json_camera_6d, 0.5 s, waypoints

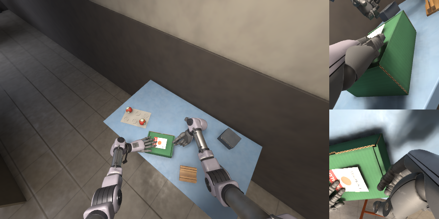R 69 230 830, -86 50 -6, 22 47 86, 19, tips 15 30 124, 22 64 125, 5 64 125, -11 40 66, -27 38 59. L -150 303 914, 28 39 88, -90 41 11, 29, tips 55 -104 74, 30 -143 97, 5 -153 102, -20 -144 99, -44 -122 86. Base. Head -12 60. Camera 978, 0 -50 -87
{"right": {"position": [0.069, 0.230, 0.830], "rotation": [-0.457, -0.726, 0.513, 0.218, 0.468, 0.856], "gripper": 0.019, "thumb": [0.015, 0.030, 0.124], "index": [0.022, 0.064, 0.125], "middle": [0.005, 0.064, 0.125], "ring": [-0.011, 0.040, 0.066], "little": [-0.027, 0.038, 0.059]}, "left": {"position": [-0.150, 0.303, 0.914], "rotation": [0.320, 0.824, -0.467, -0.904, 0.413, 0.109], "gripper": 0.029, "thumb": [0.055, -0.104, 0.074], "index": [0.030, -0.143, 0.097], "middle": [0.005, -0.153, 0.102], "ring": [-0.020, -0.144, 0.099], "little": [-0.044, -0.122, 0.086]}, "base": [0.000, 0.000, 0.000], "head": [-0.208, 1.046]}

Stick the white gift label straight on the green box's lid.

{"right": {"position": [0.093, 0.221, 0.807], "rotation": [-0.457, -0.726, 0.514, 0.218, 0.468, 0.856], "gripper": 0.055, "thumb": [0.015, 0.011, 0.124], "index": [0.024, 0.083, 0.125], "middle": [0.005, 0.083, 0.125], "ring": [-0.012, 0.041, 0.066], "little": [-0.027, 0.038, 0.059]}, "left": {"position": [-0.135, 0.301, 0.896], "rotation": [0.323, 0.820, -0.473, -0.914, 0.400, 0.070], "gripper": 0.022, "thumb": [0.055, -0.104, 0.074], "index": [0.030, -0.138, 0.102], "middle": [0.005, -0.144, 0.111], "ring": [-0.020, -0.145, 0.097], "little": [-0.044, -0.122, 0.086]}, "base": [0.000, 0.000, 0.000], "head": [-0.208, 1.047]}
